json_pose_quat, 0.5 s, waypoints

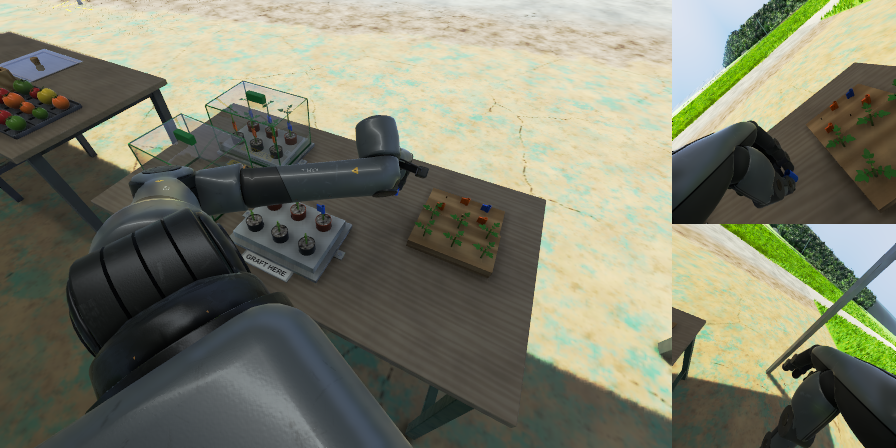R 514 -304 1319, 0 0 -100, 100 0 0, 96, tips 17 -13 122, 29 106 123, 6 107 125, -18 107 121. L 545 395 940, 3 -1 -100, -92 -38 -2, 2, tips 16 -37 123, 24 -58 125, 6 -54 124, -13 -41 58. Base. Head 52 50. Camera 98 60 1446, 40 50 -77, 78 -62 0
{"right": {"position": [0.514, -0.304, 1.319], "rotation": [0.001, -0.707, -0.707, 0.000], "gripper": 0.096, "thumb": [0.017, -0.013, 0.122], "index": [0.029, 0.106, 0.123], "middle": [0.006, 0.107, 0.125], "ring": [-0.018, 0.107, 0.121]}, "left": {"position": [0.545, 0.395, 0.940], "rotation": [0.004, -0.832, 0.555, -0.013], "gripper": 0.002, "thumb": [0.016, -0.037, 0.123], "index": [0.024, -0.058, 0.125], "middle": [0.006, -0.054, 0.124], "ring": [-0.013, -0.041, 0.058]}, "base": [0.000, 0.000, 0.000], "head": [0.899, 0.873]}

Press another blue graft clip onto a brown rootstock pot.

{"right": {"rotation": [0.000, -0.707, -0.707, 0.000]}, "left": {"position": [0.385, 0.511, 0.954], "rotation": [0.009, -0.831, 0.556, -0.019], "gripper": 0.000, "thumb": [0.018, -0.042, 0.122], "index": [0.024, -0.053, 0.124], "middle": [0.006, -0.053, 0.123], "ring": [-0.013, -0.042, 0.058]}, "base": [0.000, 0.000, -0.001]}
